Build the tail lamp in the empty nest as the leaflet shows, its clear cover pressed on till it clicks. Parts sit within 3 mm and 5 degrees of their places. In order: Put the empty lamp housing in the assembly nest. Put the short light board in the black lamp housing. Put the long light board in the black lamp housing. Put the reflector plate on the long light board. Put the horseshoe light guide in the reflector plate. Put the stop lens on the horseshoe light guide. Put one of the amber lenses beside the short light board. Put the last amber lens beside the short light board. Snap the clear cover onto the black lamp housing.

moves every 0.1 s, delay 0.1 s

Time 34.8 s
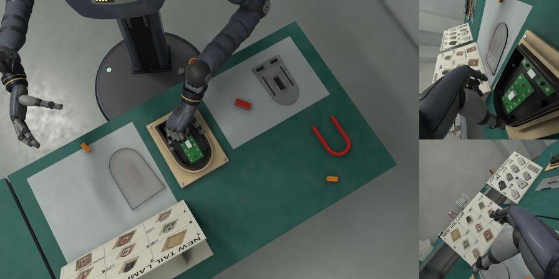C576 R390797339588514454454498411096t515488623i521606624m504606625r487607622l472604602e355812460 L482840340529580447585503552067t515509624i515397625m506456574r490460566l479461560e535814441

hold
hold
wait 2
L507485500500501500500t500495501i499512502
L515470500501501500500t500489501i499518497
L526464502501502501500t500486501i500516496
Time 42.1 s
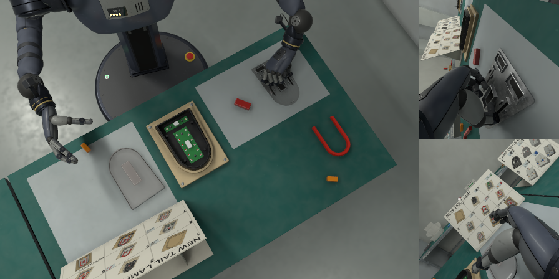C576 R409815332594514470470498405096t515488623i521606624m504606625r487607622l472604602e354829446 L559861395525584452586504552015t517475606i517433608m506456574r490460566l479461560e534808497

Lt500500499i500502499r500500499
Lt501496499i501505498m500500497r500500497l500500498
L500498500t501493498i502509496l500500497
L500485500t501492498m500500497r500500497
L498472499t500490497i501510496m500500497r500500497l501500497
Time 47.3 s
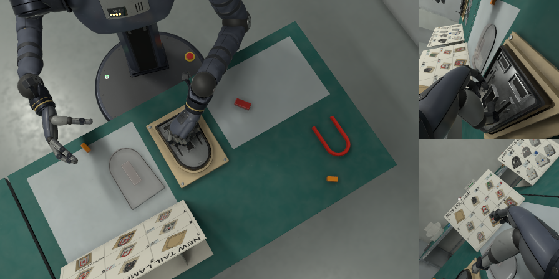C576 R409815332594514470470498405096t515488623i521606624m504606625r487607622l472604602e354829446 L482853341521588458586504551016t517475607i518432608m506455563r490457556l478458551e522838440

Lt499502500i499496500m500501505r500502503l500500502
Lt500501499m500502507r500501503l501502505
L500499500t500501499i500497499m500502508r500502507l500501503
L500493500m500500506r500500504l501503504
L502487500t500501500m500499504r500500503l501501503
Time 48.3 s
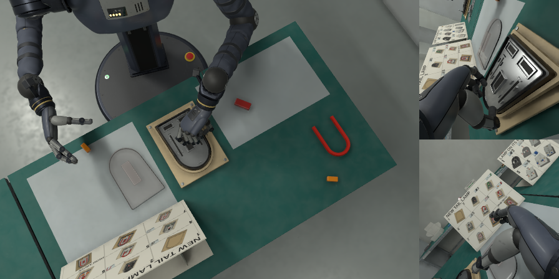C576 R408815332594514470470498405096t515488623i521606624m504606625r487607622l472604602e354829446 L496846342522587456586504551038t515488614i514414619m506456574r490459565l479461559e532834442

L554500502499500499500t502520510r500501501e531482518
L554500502499500499500t500513503i501492500e528481517
L554500502498500498500e525481516
L554501502t499501500e523482515
L554501502499500499500t499501500e520482512
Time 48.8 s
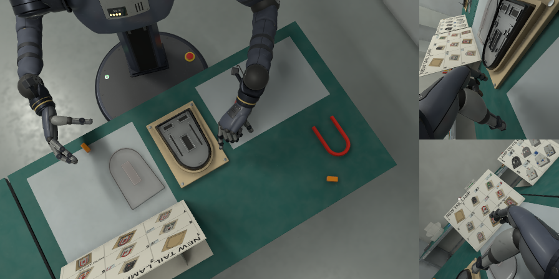C576 R409815332594514470470498405096t515488623i521606624m504606625r487607622l472604602e354829446 L523846343524585454586503551065t516508624i515399625m506456574r490460566l478461560e544825449

L554500502499500499500e518483510
L553500502499500498500e515484508
L553500502498500498500e513486505
L554500502e511488502
L554501502499500499500e509490498
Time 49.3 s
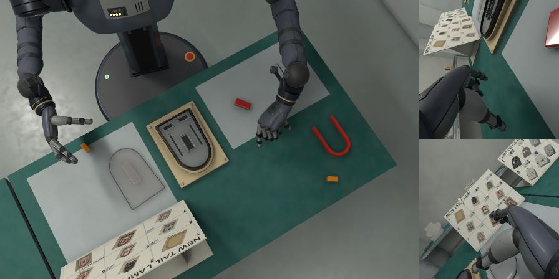C576 R409815332594514470470498405096t515488623i521606624m504606625r487607622l472604602e354829446 L557846344526583451586503551066t515508624i515398625m506456574r490460566l478461560e555815454

L554500502499500498500e508491495
L553501502499500498500
L553501502
L552503502499499499500
L549505502498499498500
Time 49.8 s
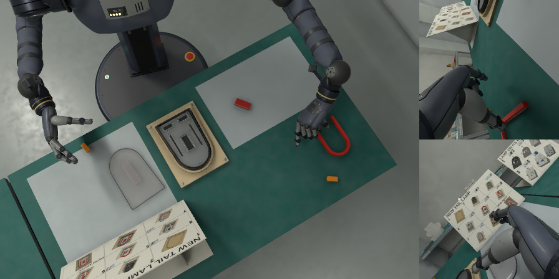C576 R409815332594514470470498405096t515488623i521606624m504606625r487607622l472604602e354829446 L586847346527582449586502550066t515508624i515398625m506456574r490460566l478461560e559810448

L540508502
L530509501499500499500
L518507500499500499500
L508504500
L503502501500500499500
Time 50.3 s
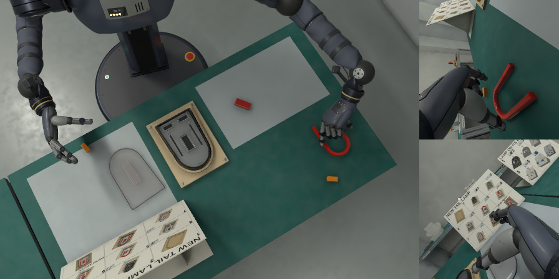C576 R409815332594514470470498405096t515488623i521606624m504606625r487607622l472604602e354829446 L601850346528580447586502550066t515509624i515398625m506456574r490460566l478461560e561809441

hold
L500500500
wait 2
L499504500500499500500
L499509500500499499500
L500512500
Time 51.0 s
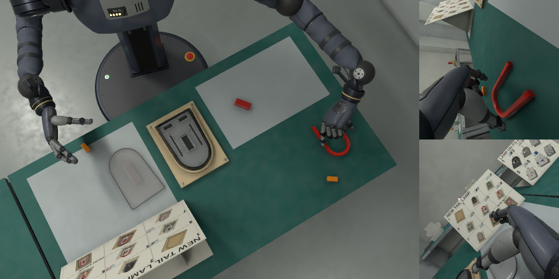C576 R409815332594514470470498405096t515488623i521606624m504606625r487607622l472604602e354829446 L601852346530580448586502551066t515509624i515398625m506456574r490460566l478461560e560810442

L500513500t500496500i500506501
L500511500t500495500i500508500
L500508500t500495500i500507500
L500504500t500495500i500505500
L500502500t500495500
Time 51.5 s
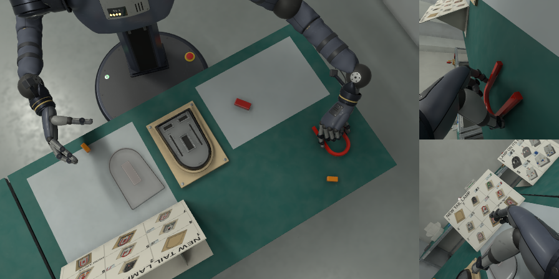C576 R409815332594514470470498405096t515488623i521606624m504606625r487607622l472604602e354829446 L601858346530580448586501551057t515503624i515406625m506456574r490460566l478461560e559811440

Lt500497501i500505501
Lt500492501i500510501m500500498r500500499l500499498
Lt501486502i501516501m500500497r500500497l501500497
Lt501484501i501517500m500500497l501499497
L500498500m500500497r500500497l501499497
L500486500m500500497r500500497
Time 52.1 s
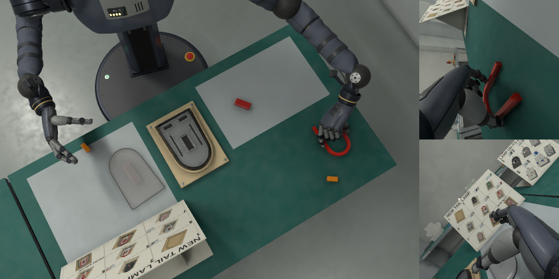C576 R409815332594514470470498405096t515488623i521606624m504606625r487607622l472604602e354829446 L601858346530580448586501551054t515502625i515409625m506456571r490460563l479460556e559811440

L499471500i501515501m500500497l500500498
L491464499m500500497r500500497l500500498
L480466499499500500500
L466473498m500500497r500499497l500499498
L455482497499500500500
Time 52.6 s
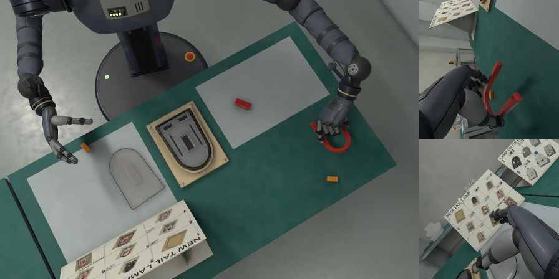C576 R409815332594514470470498405096t515488623i521606624m504606625r487607622l472604602e354829446 L595842346531579447586501551054t515502625i515408626m506456567r490460559l479460554e561808445

L449491497498500499500m500500497r500499498l500499498
L447496497
L446499497499500500500
L446500497499500500500m500499499r499499499l500499499
L447500497
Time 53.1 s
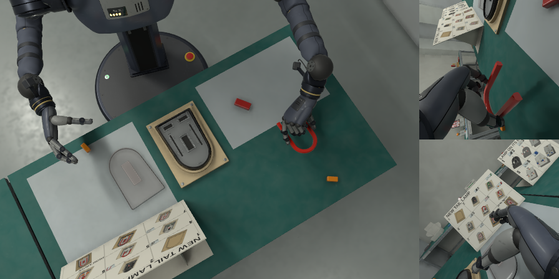C576 R409815332594514470470498405096t515488623i521606624m504606625r487607622l472604602e354829446 L563839344532578446586501552054t515502625i515408626m506456563r490459557l478459551e556813456

L447500496498500500500
L446500496
L447500497499501499500
L447500497499501499500
L447500497498500500500e477523489
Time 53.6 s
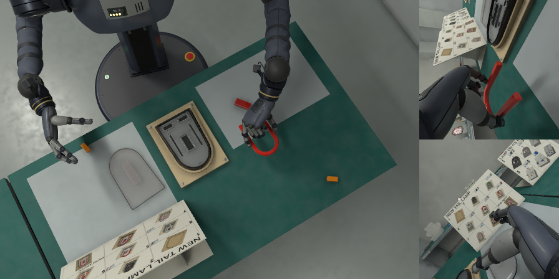C576 R409815332594514470470498405096t515488623i521606624m504606625r487607622l472604602e354829446 L534839342533576444586501552055t515502625i515408626m506455563r490458556l478458551e549821454

L447500497e472525487
L447500497499500500500e471522485
L447499497499500499500e469521484
L447501497499500499500e466521484
L448503497e464518486
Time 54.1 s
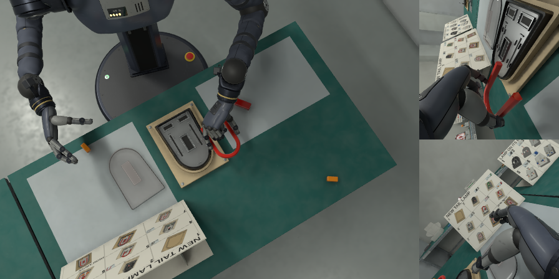C576 R409815332594514470470498405096t515488623i521606624m504606625r487607622l472604602e354830446 L504839340534574442585501552055t515502625i515408626m506455563r490458556l478458551e532834446

L451504497499500500500e464515489
L460506498e469512493
L470508499499500499500
L482506499
L491503500
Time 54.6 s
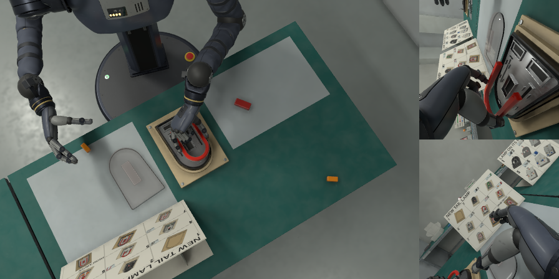C576 R408815332594514470470498405096t515488623i521606624m504606625r487607622l472604602e354829446 L485842338535573441585501552055t515502625i515408626m506455563r490458556l478458551e517839442

L497502500
hold
hold
hold
L500504500498501500500
L500508501
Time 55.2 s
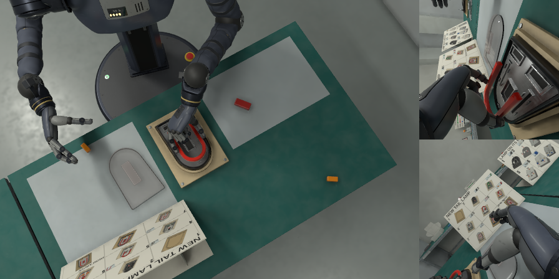C576 R409815332594514470470498405096t515488623i521606624m504606625r487607622l472604602e354829446 L484843338535573441585501552055t515502625i515408626m506455563r490458556l478458551e517840443

L500508501498501500500
L500507501497501499500
L500505501497500498500
L499504500
hold
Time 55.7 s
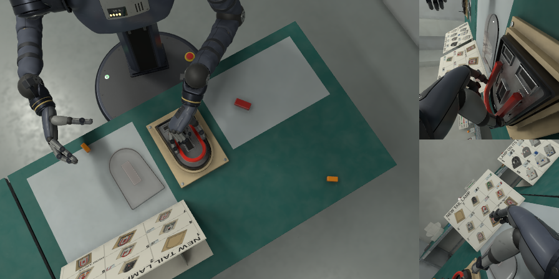C576 R409815332594514470470498405096t515488623i521606624m504606625r487607622l472604602e354829446 L484846338535569437586502551055t515502625i515408626m506455563r490458556l478458551e517839447

L499501500t500488501i501511500r500499499
L499501500502500501500t500496500i500504500r500499500
L500502500504500502500t500501500i500499500r500501500
L501502500503500502500t500502500i500498500r500501500
hold
